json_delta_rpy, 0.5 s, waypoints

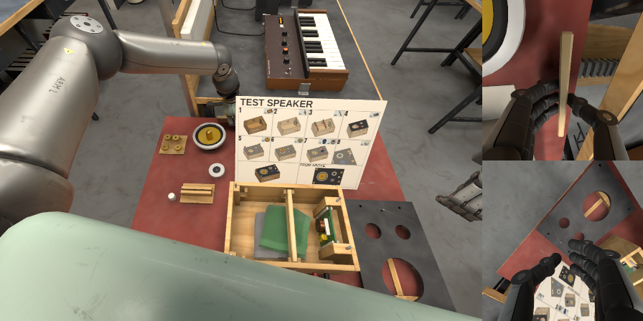R 395 -399 1045, 0 1 -100, -86 51 0, 11, tips 0 -11 145, 23 18 146, 0 18 147, -23 18 146. L 693 156 851, 28 -11 -95, 95 18 26, 5, tips 0 13 143, 23 -11 146, 0 -10 146, -23 -10 146. Base. Camera 123 14 1471, 52 12 -85, 23 -97 0

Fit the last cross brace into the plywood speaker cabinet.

{"right": {"thumb": {"thumb_x": 0.0, "thumb_y": 0.1, "thumb_z": 0.1}, "index": {"index_x": 0.0, "index_y": 0.6, "index_z": -0.4}, "middle": {"middle_x": 0.0, "middle_y": 0.1, "middle_z": -0.3}, "ring": {"ring_x": 0.0, "ring_y": 0.1, "ring_z": -0.4}}, "left": {"position": {"x": -6.0, "y": 22.0, "z": 41.9}, "rotation": {"roll": 0.0, "pitch": 0.1, "yaw": 0.0}, "grip": 0.00, "thumb": {"thumb_x": 0.0, "thumb_y": -28.0, "thumb_z": -16.0}, "index": {"index_x": 0.0, "index_y": 17.5, "index_z": -8.5}, "middle": {"middle_x": 0.0, "middle_y": 18.9, "middle_z": -9.9}, "ring": {"ring_x": 0.0, "ring_y": 19.0, "ring_z": -9.1}}}
